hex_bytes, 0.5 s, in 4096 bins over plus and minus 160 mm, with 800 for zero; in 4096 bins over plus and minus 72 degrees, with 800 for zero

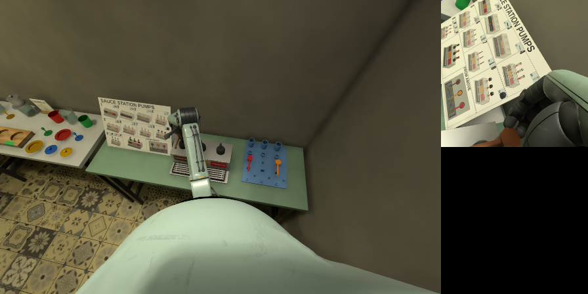R -204 720 569, 1 100 6, -57 -4 82, 22, tips 19 35 148, 31 77 149, 8 76 150, -13 51 67. Base. Head -8 56. Camera 945, 0 83 56, 100 0 0

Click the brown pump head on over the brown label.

8067EC892800800800EFE800800800800800800800800800800800800800800800800800
